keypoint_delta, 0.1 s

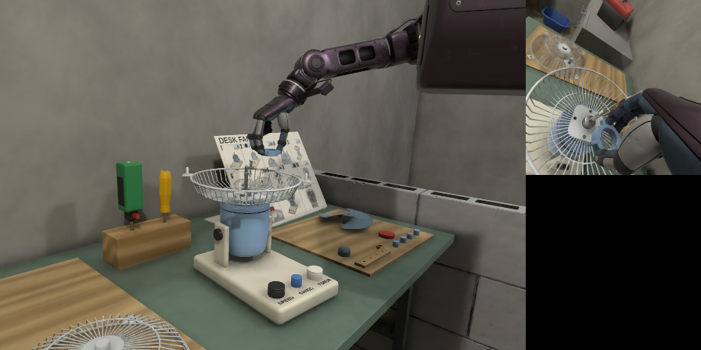R 19 94 759, 0 100 0, -92 0 -40, 28, tips 13 18 104, 21 58 106, 5 59 105, -8 35 47, -18 34 43. Base. Camera 363, 1 20 98, 100 -4 0

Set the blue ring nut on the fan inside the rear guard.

R483499488484501499517501500t503529490i497485496m499486495r500500500l500500500 B500500500
